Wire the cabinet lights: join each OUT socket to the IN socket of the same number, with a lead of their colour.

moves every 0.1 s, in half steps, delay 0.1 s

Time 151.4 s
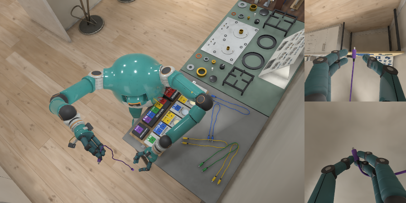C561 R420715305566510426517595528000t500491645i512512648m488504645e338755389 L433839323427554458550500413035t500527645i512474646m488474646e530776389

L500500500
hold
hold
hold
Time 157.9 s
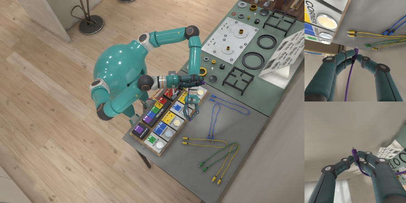C561 R521715386599510507489595530000t500491645i512512648m488504645e405755372 L512840397487557419599503486003t500510644i512492646m488489646e521776513

hold
hold
hold
R487512498503496503500 L494500502500502500500
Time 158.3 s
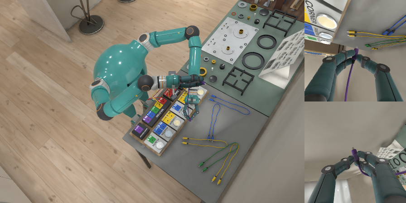C561 R521715386599510507489595530000t500491645i512512648m488504645e405755372 L512840397487557419599503486003t500510644i512492646m488489646e522776512

R473530496508492506500 L488498502502504499500
R451552490514488512500 L480498502502506499500
R433570486518484517500 L474494504503510501500
R419582484522482522500 L464494507504514501500
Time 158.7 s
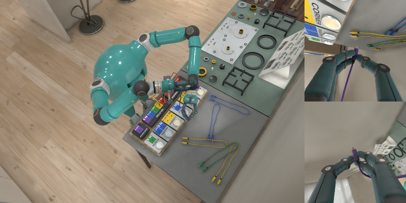C561 R513723384598516514480591537000t500491645i512512648m488504645e399759367 L508840397484558420598502482003t500510644i512492646m488489646e522775513

R415590485524480524500e426546458 L456494508506516500500
R416590487523480526500e426544467 L451494509506518500500
R415590485523480526500e433542473 L446494509506520500500
R419588488521480527500 L446492509506520500500
